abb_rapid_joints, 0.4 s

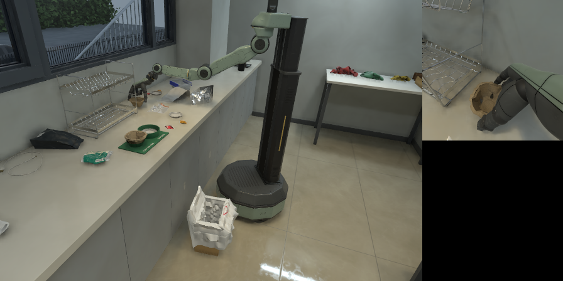R joints 20 53 42 25 -57 2, 885 -169 868, 15 41 -90, 94 -34 0, 71, tips 19 -5 149, 19 117 150, 8 53 83, -14 50 73. Torso joints 574. Base. Camera 712 1739 1534, -17 -87 -47, -98 17 4
MoveAbsJ [20.2,53.2,41.6,25.0,-57.5,1.9], vmax, fine, tool0;
g_MoveTo 70.9;
Set_thumb [19.5,-4.8,148.7];
Set_index [19.3,117.4,150.0];
Set_middle [8.3,52.9,83.0];
Set_ring [-13.7,49.5,73.5];
Set_torso [574.0];
Set_base [0.0,0.0,0.0];

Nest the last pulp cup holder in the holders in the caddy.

MoveAbsJ [18.8,46.2,62.1,21.0,-69.6,9.3], vmax, fine, tool0;
g_MoveTo 55.6;
Set_thumb [19.5,-0.5,149.4];
Set_index [19.4,113.5,150.8];
Set_middle [8.3,53.1,82.9];
Set_ring [-13.6,49.5,73.3];
Set_base [0.1,0.0,0.0];
